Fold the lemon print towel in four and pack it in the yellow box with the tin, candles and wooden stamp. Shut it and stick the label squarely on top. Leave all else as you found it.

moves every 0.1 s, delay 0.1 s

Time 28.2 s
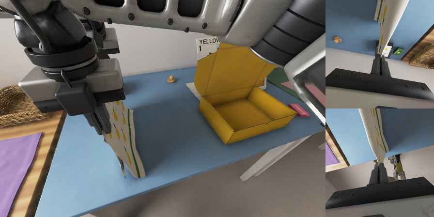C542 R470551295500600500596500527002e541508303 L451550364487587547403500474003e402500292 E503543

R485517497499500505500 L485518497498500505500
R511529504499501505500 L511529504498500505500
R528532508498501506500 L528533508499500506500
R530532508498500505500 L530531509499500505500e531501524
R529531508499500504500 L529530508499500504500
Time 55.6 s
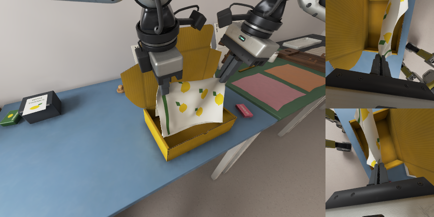C542 R544551342478597513466480592003e606523288 L503551326507597524533521408004e425496303 E503543

R498517549511491505500 L503517537511490504500
R488523547514495506500e490512510 L491522540513495505500
R482526542514498506500 L483526539513499506500
R482528532512500505500 L483529532511500506500
R486530523509500504500 L487530523508500504500
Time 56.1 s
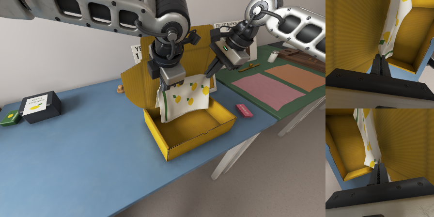C542 R541563366467590529458459581003e601530293 L501562346495590544542541419004e434498305 E503543

R490531516506500503500 L491531515506500503500
R493532510504500502500 L494532509
R499532499500500500500 L500532499500500500500
R506531488497500499500 L506531489497501498500
R510528481495500497500 L510529481494501497500
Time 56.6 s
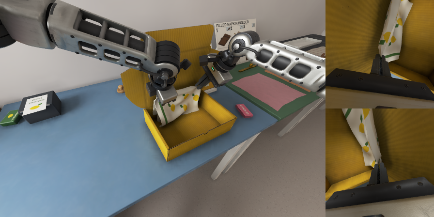C542 R538580370465587534460453579003e599539294 L498580350493587549541547422004e436505309 E503543

R511527478493500496500 L511528478493500496500
R511526478491500496500 L511526477492500496500
R511526478491500496500 L511525478491500496500e504512504
R510524479491500495500 L511524479491500495500
R510522480491500495500 L510523481491500495500
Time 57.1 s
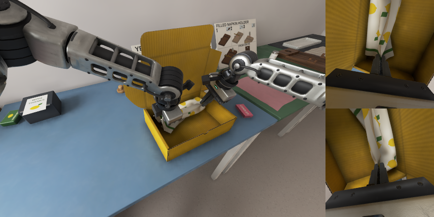C542 R544594359471593521457468584003e603543290 L504594339500593536543532416004e438513312 E503543

R510521481490500495500 L509522481490500495500
R510522481490500495500 L510521481490500495500
R509520482491500495500 L509520482491500495500
R508517484492500496500 L508517484492500496500
R505510491495500498500 L505510491495500497500
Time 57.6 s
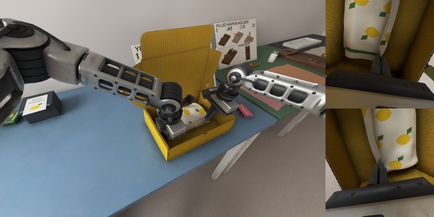C542 R549605349480598505455486588003e604546289 L509605329508598519545514412004e439522314 E503543

R502504497
hold
R501503499
R501503499499500499527 L500502499499500501526
hold
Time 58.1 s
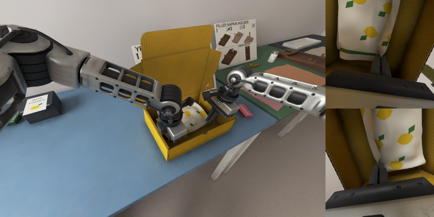C542 R550606348481598503455489589006e604546289 L510606328510598517545511411006e438524314 E503543

hold
hold
R500497500 L500497499
R500487499 L500486498
R501473498 L501471498
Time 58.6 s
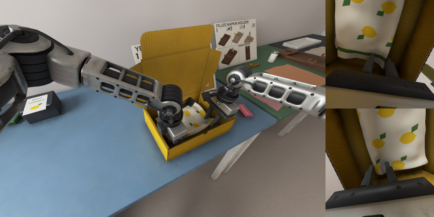C542 R550606347481598502455490589030e604546289 L510606327509598516545510411030e439524314 E503543

R499459501 L498455503
R499452502500501500500 L493447507500499500500
R504454490499508498500 L479449509501496499500e474470488
R511463473498517496500 L464456510502493498500
R517476458497523496500 L453463509503490498500
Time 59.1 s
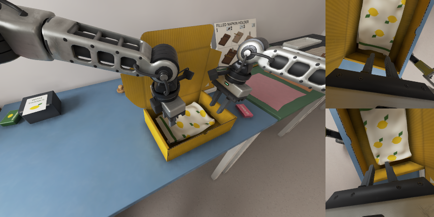C542 R551584344483599503463491592030e606538289 L504582330510598518549511413030e431512311 E503543

R521487450497526495500e529488468 L447469508503489498500
R524493446496527494500 L445473508503488498500
R523494446496527495500 L444474508503487497500
R522494448496525495500 L443475508503487498500
R520495452496523495500 L443477508503488498500
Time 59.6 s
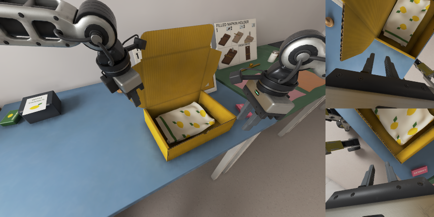C542 R562577317494600503509497600030e620532272 L475565334510596526567513427030e404506297 E503543

R516496462497519496500 L442480509503488498500e462506464
R511497473498514497500 L440484509503487498500e465509463
R506499486498507498500 L439488508503486498500e469514464
L439492509504486498500e472518465
L438495509504487498500e476521466
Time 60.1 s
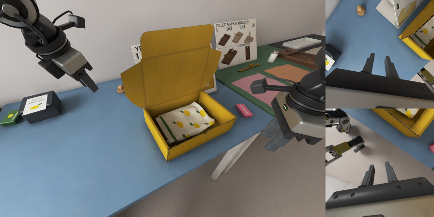C542 R569575302500600501534499594030e626531259 L443556339508594534583513446030e384511278 E503543

L437499509504487497500e481521468
L437503508503486497500
L438505509504486498500
R500500500 L439510508504487498500
L440513508504487498500
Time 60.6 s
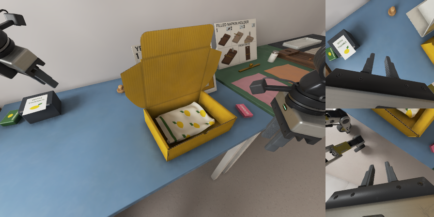C542 R569576302500600500534500594030e626531259 L409557344503591542594511469030e374523261 E503543

L440516508503487498500
L441519508503487498500
R500500500 L442524508504487498500
L444526507504487498500
L445529507504488498500
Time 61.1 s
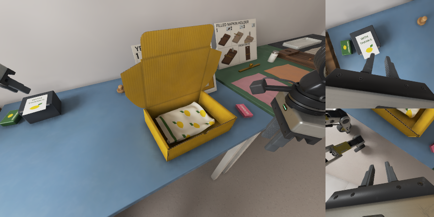C542 R569576302500600500534500594030e626531259 L377567348497588548599508493030e371530252 E503543

L446531507504489498500
L447532507503489498500
L448532507503488498500
L451531507504489498500
L454528507504490498500
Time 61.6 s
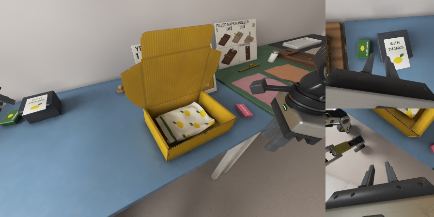C542 R569576302500600500534500594030e626531259 L348584352490586551599503515030e371532253 E503543

L463522506503492499500
L474516505502494499500
L486509504
hold
L500500501500499501500
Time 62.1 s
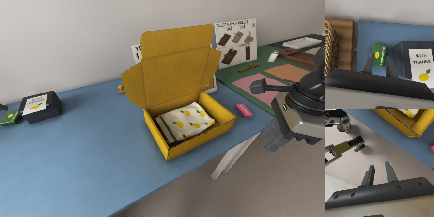C542 R569576302500600500534500594030e626531259 L333593354487584553597500525030e373532262 E503543

hold
L501500500500500500500
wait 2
L500500500500500500540
L500500500500500500540
L500500500500500500540
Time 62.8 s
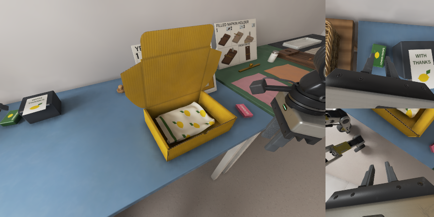C542 R569576302500600500534500594030e626531259 L334593354486584553597500526030e373532262 E503543

L500500500500500500540
L500500500500500500539
hold
L500502500
L499512502500498500500
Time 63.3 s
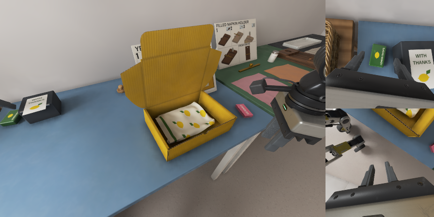C542 R569576302500600500534500594030e626531259 L334593354486584553597500526084e373532262 E503543

L499523504500496500500
L499527505500496500500
L499524504500497500500
L499520504
L499517504
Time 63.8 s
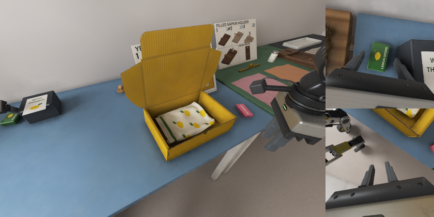C542 R569576302500600500534500594030e626531259 L333605356483584552595500531084e375535267 E503543

L499510503
L500503501
hold
hold
L500500500500499500462
hold
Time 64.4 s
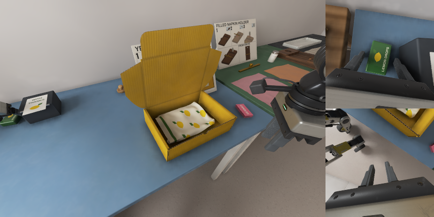C542 R569576302500600500534500594030e626531259 L333608357483584552595500531084e376537270 E503543

L500500500500500500500
hold
hold
hold
L501487496
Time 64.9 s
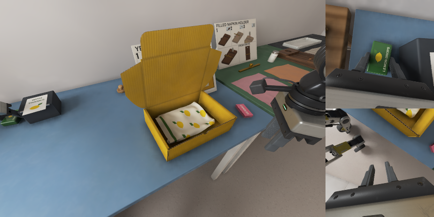C542 R569576302500600500534500594030e626531259 L333608357483584552595500532054e376537270 E503543

L502471493
L503456490
L508450489
L520452490500502499500
L535459492501504499500
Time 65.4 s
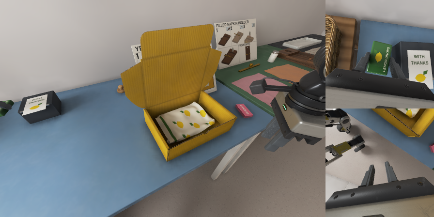C542 R569576302500600500534500594030e626531259 L336589352483584552595500531054e372532259 E503543

L548471495501505499500
L556483498501506499500
L561490501502507499500
L562492501502507499500
L562493501501506499500
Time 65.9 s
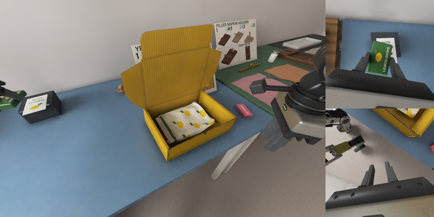C542 R569576302500600500534500594030e626531259 L363577350489582556598498521054e370533248 E503543

L562493501501507499500
L563493501501507498500
L562493500501507498500
L561493500502507499500
L561492501502506499500
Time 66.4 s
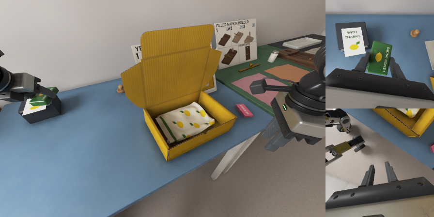C542 R569576302500600500534500594030e626531259 L396573350498581559599496509054e371532250 E503543

L561493500501506499500
L561493500501507499500e508486527
L561494498501507499500e510482530
L561494496501507499500e513484533
L560500491498507500500e516486535
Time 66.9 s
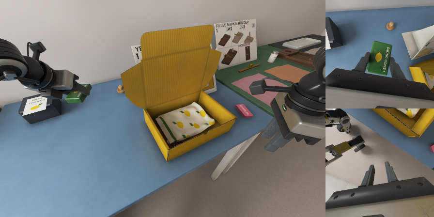C542 R569576302500600500534500594030e626531259 L429570350506579560600495498054e374526264 E503543

L558504486496507500500
L553511477493506501500
L548518468491506501500
L540525461488506502500
L535529459486506503500e521497527
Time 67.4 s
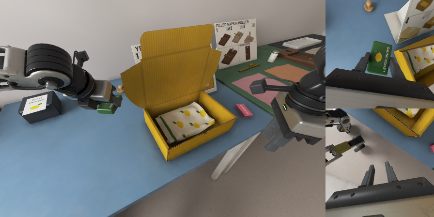C542 R569576302500600500534500594030e626531259 L458576338511586550599495486054e384521282 E503543

L539528467486508503500e531495533
L547522481489510503500e540496538
L553513501494511502500e547498538
L555503517499512501500e548499533
L553496527502512500500e545499526
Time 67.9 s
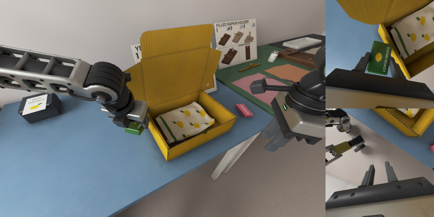C542 R569575302500600500534500594030e626531259 L482587328512594531596498471054e403519301 E503543

L551493533504511498500e543501520
L550491536505511498500e541502516
L549492537506511498500e540502513
L546500536506510498500
L541511534505509499500
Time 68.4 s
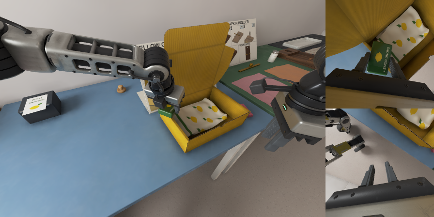C542 R569576302500600500534500594030e626531259 L510584346520592534587499451054e427519312 E503543

L528527525
L513537515502502499500
L504535509
L501527506
L501521504
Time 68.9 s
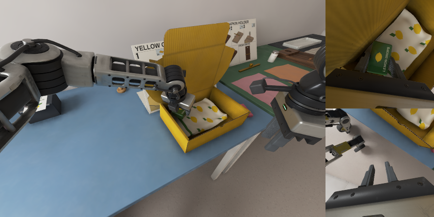C542 R569576302500600500534500594030e626531259 L521599355524590536584499445054e441530315 E503543

L500518503
L500511502
hold
hold
hold
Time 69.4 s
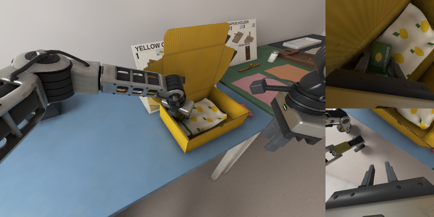C542 R569576302500600500534500594030e626531259 L521605356524590536584500446054e442534315 E503543

L500501500500500500518
hold
L500500500
hold
L499496500
L498485498
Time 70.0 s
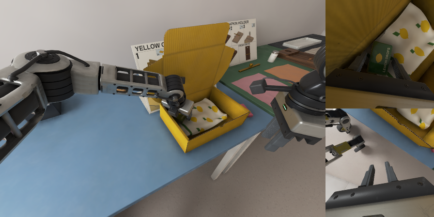C542 R569576302500600500534500594030e626531259 L521605356524590536584500446072e442534315 E503543

L497470495
L495455492e489471498
L490449487
L479456477501499500500
L467470468503498499500
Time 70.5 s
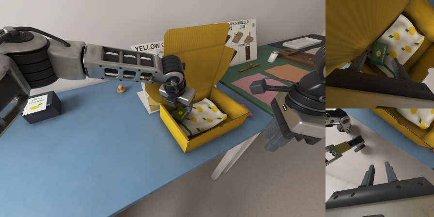C542 R569576302500600500534500594030e626531259 L518588353524590537584500446072e437524314 E503543

L460484462504498498500
L456493460504498498500
L451497464504497497500
L447497474505497497500e446501471
L444498491506497497500e445505464
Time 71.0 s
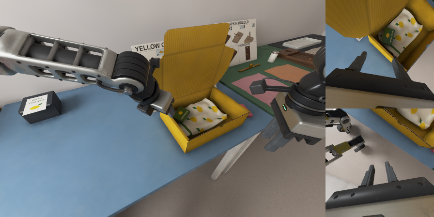C542 R569576302500600500534500594030e626531259 L497578334526586544586500449072e412517306 E503543

L444499510506497497500e447509459
L447500528505497497500
L453501540504497498500
L460504547504497498500
L465505551505497498500
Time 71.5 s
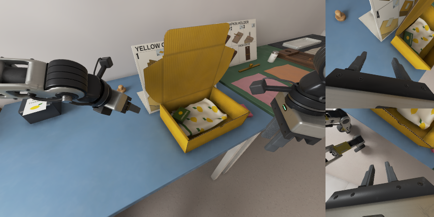C542 R569576302500600500534500594030e626531259 L469577342528579554589500454072e387522286 E503543

L468507554505497498500e500505500
L471509556504498498500e505503507
L475510557504498498500e510506514
L478512557504498498500e514505518
L481514557504498498500
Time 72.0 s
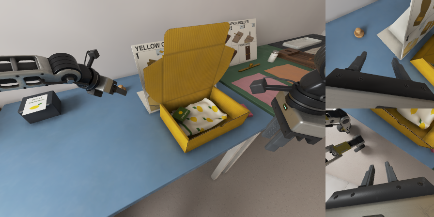C542 R569575302500600500534500594030e626531259 L452581371529574561591500458072e387526287 E503543

L482514558505498498500
L483513556504498499500
L485512551504498499500
L489509541
L493507529502499499500
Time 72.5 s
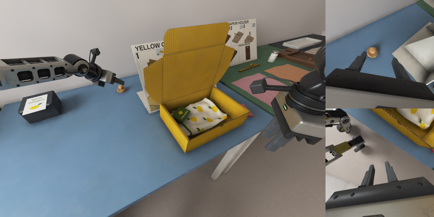C542 R569575302500600500534500594030e626531259 L442588401529568567592500461072e399533299 E503543

L497504515
hold
L502500500
hold
L501503501500500500483
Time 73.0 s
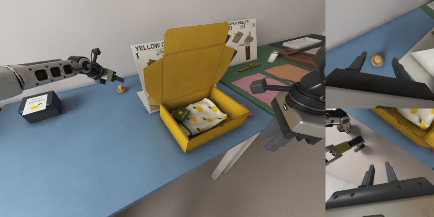C542 R569575302500600500534500594030e626531259 L440590408529567569592500461072e404537303 E503543

L502514504
L503524507
L503526508
L502523507
L502520506
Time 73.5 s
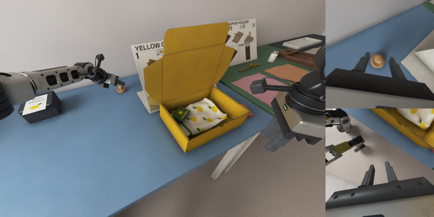C542 R569575302500600500534500594030e626531259 L441598411529567568592500461055e409543305 E503543

L502517505
L501509503
hold
L500500500
hold
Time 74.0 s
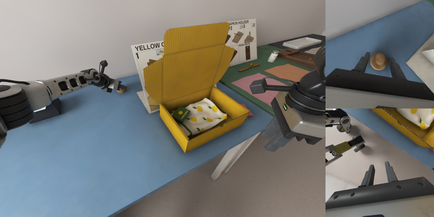C542 R569575302500600500534500594030e626531259 L442605413529567568592500461055e414548307 E503543

L500500500500500500462
hold
hold
L500500500
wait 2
L498486496
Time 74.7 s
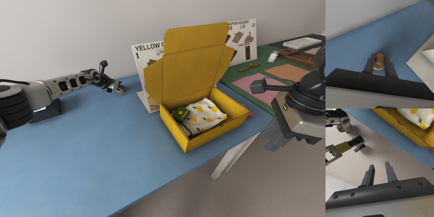C542 R569575302500600500534500594030e626531259 L442605413529567569592500461026e414548307 E503543

L496470491
L494455486
L495450481
Re499500500 L500452471499502500500e468463479
L507461459499504501500
